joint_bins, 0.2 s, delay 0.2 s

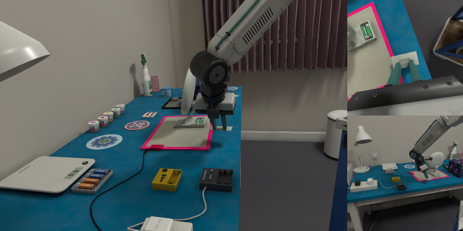R joints -67 47 86 -26 63 135, 561 522 67, 27 -35 -90, -79 -61 0, 23. Camera -26 1000 364, 84 -45 -32, -50 -86 -9

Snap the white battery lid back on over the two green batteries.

140 115 151 103 87 78 1
